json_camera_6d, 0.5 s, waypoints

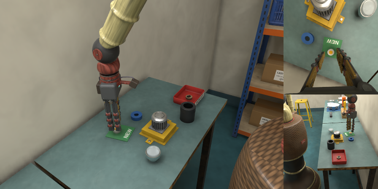R -94 98 812, 5 84 54, -12 54 -83, 44. Camera 567, -4 -84 -54
{"arm": {"position": [-0.094, 0.098, 0.812], "rotation": [0.992, 0.022, -0.127, -0.118, 0.541, -0.833], "gripper": 0.044}}

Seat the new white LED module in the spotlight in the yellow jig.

{"arm": {"position": [-0.096, 0.101, 0.813], "rotation": [0.992, 0.026, -0.122, -0.117, 0.537, -0.836], "gripper": 0.044}}
